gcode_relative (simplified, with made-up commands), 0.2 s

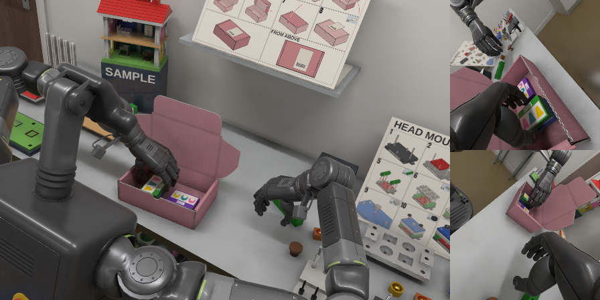R 475 -310 88, 17 -1 -98, 6 100 0, 46, tips 15 17 124, 21 78 126, 4 78 126, -13 78 122, -27 80 109. L 440 19 49, 24 3 -97, -12 99 0, 58, tips 15 -10 125, 21 -83 125, 4 -83 125, -12 -83 122, -27 -86 109. Base. Camera -273 -490 793, 75 33 -58, 49 -86 13

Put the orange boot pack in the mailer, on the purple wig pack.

T1 G91 G1 X0.0 Y0.0 Z0.0 A0.0 B0.0 C0.0 S46.0
T2 G91 G1 X-0.3 Y0.1 Z30.0 A0.0 B0.0 C0.0 S58.1
